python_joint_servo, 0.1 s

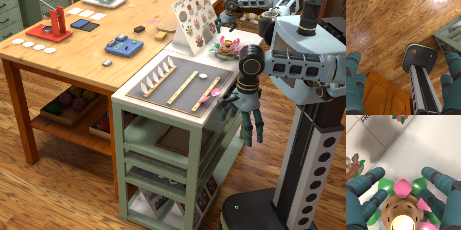R joints 82 143 -98 100 -110 60 -35, 58 -752 984, -2 -47 -88, -100 1 2, 49, tips 19 -33 131, 19 33 131, -19 33 131, -19 -33 131. L joints -15 127 26 99 -53 91 -53, 430 348 1190, 0 0 -100, 24 -97 0, 112, tips 19 66 131, 19 -66 131, -19 -66 131, -19 66 131. Torso joints 738. Base. Camera 876 1212 1918, -22 -78 -59, -97 25 3
right.servo_j([1.437, 2.498, -1.714, 1.748, -1.926, 1.039, -0.602])
right.gripper.move(0.049)
right.move_thumb(0.019, -0.033, 0.131)
right.move_index(0.019, 0.033, 0.131)
right.move_middle(-0.019, 0.033, 0.131)
right.move_ring(-0.019, -0.033, 0.131)
left.servo_j([-0.264, 2.223, 0.456, 1.726, -0.931, 1.581, -0.927])
left.gripper.move(0.112)
left.move_thumb(0.019, 0.066, 0.131)
left.move_index(0.019, -0.066, 0.131)
left.move_middle(-0.019, -0.066, 0.131)
left.move_ring(-0.019, 0.066, 0.131)
torso.move(0.738)
base.move(0.000, 0.000, 0.000)

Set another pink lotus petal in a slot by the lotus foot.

right.servo_j([1.434, 2.501, -1.710, 1.761, -1.931, 1.043, -0.592])
right.move_middle(-0.019, 0.034, 0.131)
left.servo_j([-0.272, 2.222, 0.455, 1.715, -0.932, 1.580, -0.936])
base.move(0.007, 0.007, 0.000)
